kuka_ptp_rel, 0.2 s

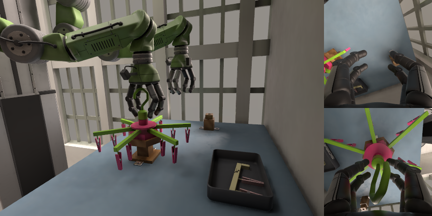R joints -44 23 29 53 132 131 -7, 460 167 148, 0 0 -100, -100 -5 0, 38, tips 18 -27 147, 18 27 146, -18 26 147, -18 -27 146. L joints 33 -11 70 51 55 -141 -82, 443 430 184, 0 -1 -100, 25 97 -1, 52, tips 19 34 147, 18 -34 147, -18 -34 147, -18 34 146. Torso joints 802. Base. Camera 837 -264 283, -57 79 -21, 81 58 -5

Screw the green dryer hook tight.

R: PTP_REL {A1 -0.40, A2 -2.75, A3 4.15, A4 -1.69, A5 -0.16, A6 0.06, A7 -23.57}
R: GRIP(38.8)
L: GRIP(52.5)
